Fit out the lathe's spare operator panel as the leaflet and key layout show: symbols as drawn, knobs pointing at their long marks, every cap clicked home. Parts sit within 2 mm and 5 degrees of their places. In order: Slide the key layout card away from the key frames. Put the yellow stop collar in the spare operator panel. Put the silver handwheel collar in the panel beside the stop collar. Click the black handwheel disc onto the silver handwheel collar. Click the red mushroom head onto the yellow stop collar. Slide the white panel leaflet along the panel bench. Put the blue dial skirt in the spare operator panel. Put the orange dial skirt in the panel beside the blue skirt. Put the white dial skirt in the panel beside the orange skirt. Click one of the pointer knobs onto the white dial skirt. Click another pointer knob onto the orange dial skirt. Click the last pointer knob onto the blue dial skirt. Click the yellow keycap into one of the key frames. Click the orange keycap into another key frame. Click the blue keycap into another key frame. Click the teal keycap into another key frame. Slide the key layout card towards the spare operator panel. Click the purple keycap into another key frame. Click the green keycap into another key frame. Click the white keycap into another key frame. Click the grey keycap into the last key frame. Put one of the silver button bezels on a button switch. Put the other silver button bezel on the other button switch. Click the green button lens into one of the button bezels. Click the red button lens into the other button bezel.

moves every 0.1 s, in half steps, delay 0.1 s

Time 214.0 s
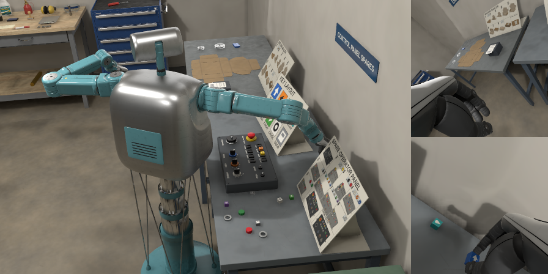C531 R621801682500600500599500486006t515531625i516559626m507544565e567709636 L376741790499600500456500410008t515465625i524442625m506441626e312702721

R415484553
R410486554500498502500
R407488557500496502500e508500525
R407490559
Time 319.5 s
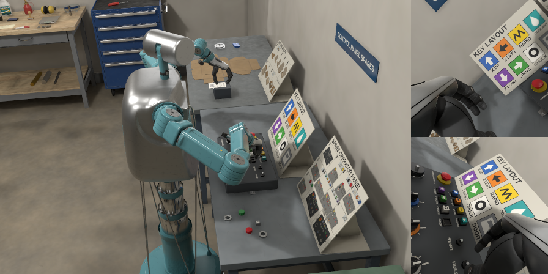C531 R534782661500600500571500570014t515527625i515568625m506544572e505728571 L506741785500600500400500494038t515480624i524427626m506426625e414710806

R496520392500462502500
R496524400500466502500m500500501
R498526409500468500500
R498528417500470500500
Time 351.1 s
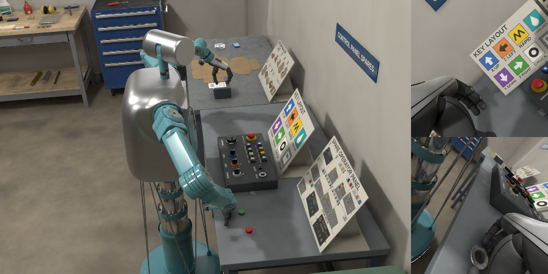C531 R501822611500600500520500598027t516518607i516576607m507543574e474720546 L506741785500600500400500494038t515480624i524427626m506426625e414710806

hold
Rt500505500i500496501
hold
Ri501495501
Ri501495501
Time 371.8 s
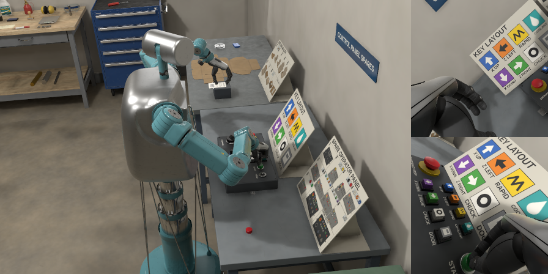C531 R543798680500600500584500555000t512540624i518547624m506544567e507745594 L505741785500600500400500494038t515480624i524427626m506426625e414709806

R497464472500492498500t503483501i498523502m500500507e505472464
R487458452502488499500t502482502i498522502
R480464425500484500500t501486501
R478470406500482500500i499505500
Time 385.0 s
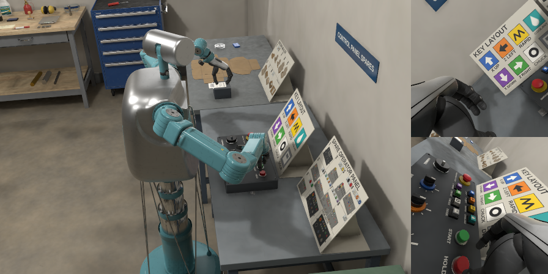C531 R545792665500600500545500589025t515519625i515574625m506543574e508730577 L506741785500600500400500494038t515480624i524427626m506426625e414709806

R488442458500524500500t500491500i500509500
R483436442500526500500
R480430431500526502500
R478428424500526502500
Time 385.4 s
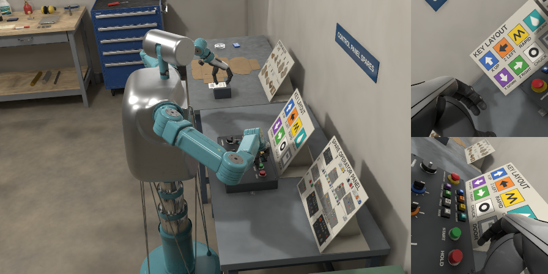C531 R542781656500600500559500581038t515510625i515584625m506543574e504725569 L506741785500600500400500494038t515480624i524427626m506426625e414710806

R477428420500526500500
R476430416500526500500
R476432414500524502500
R474434413500524502500
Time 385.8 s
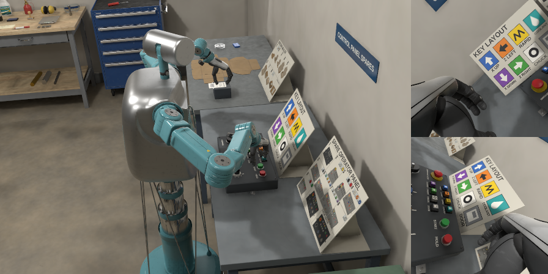C531 R538766640501600500573499568039t515510625i515584625m506543574e493716555 L506741785500600500400500494038t515480624i524427626m506426625e414710806

R475438411500524502500
R473442409500524502500
R474444407500524502500
R472448404500526502500
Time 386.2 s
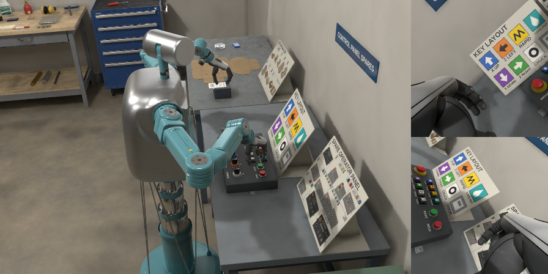C531 R532753621500600500584500555039t515510625i515584625m506543574e475707545 L506741785500600500400500494038t515480624i524427626m506426625e414710806

R473452403500526500500
R471458400498528500500
R471466400498528501500
R471476400500528502500e404484505
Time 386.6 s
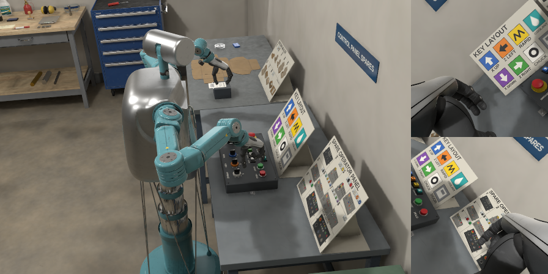C531 R527743601500600500593499537039t515510625i515584625m506543574e453699540 L506741785500600500400500494038t515480624i524427626m506426625e414710806

R474486407500528500500e413494509
R477496418500528500500
R483508436500528502500
R487514453500524502500
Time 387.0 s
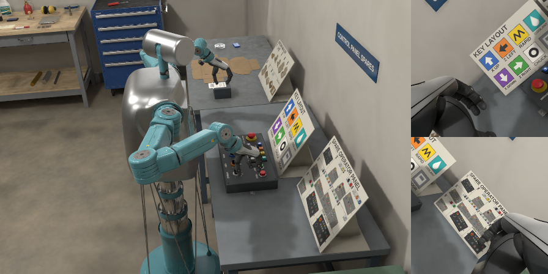C531 R521739582500600500598500518039t515510625i515584625m506543574e434697541 L506741785500600500400500494038t515480624i524427626m506426625e414709806

R494510476498514500500
R498504491498506500500
hold
hold
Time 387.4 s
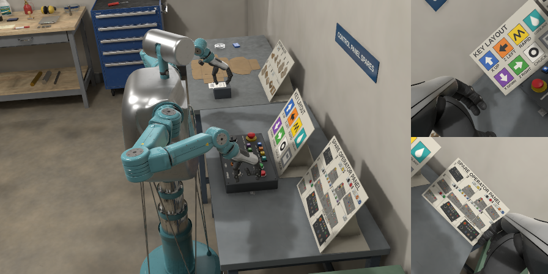C531 R519741575500600500600500506039t515510625i515584625m506543574e429696542 L506741785500600500400500494038t515480624i524427626m506426625e414709806

hold
hold
hold
hold
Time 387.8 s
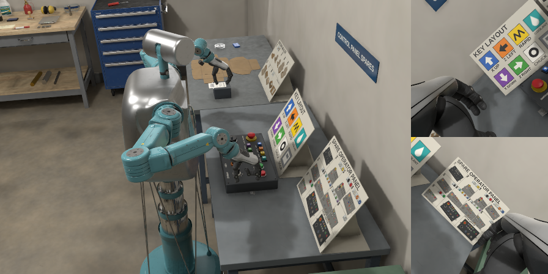C531 R519741575500600500600500506039t515510625i515584625m506543574e429696542 L506741785500600500400500494038t515480624i524427626m506426625e414709806

hold
hold
hold
hold
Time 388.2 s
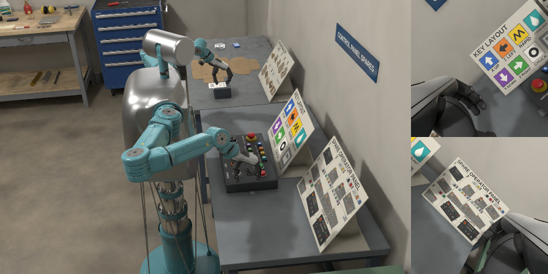C531 R519741575500600500600500506039t515510625i515584625m506543574e429696542 L506741785500600500400500494038t515480624i524427626m506426625e414709806

done
